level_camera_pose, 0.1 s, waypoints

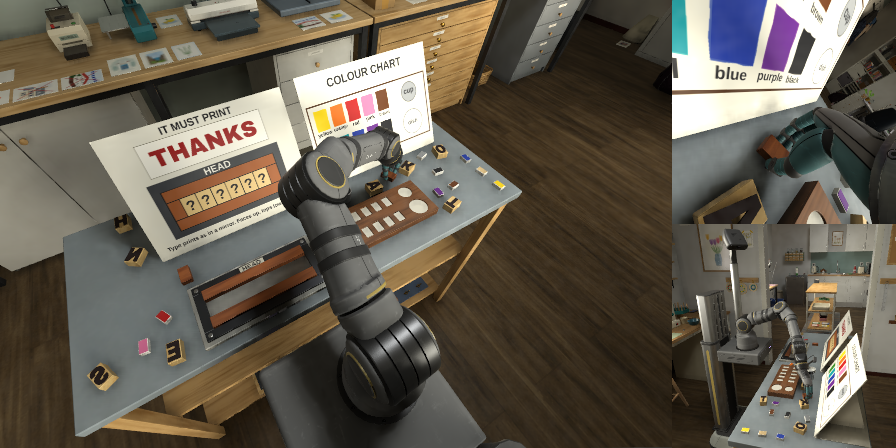R 160 649 673, -1 100 0, 58 0 82, 22, tips 13 21 105, 18 56 105, 3 55 106. Base. Camera 666, 0 80 60, 100 0 0
R540662418499600500558500582022t500500500i500500500m500500500 B500500500

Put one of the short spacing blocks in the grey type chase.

R540662418499600500558500582007t500505498i500498500m500499499 B500499500
